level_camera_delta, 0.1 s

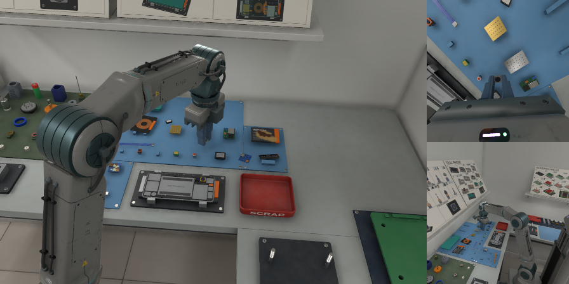R -5 632 706, 0 100 0, 55 0 83, 15. Base. Camera 666, 2 67 74, 100 -3 0

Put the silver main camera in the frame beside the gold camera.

R502488482500491500496 B500500500
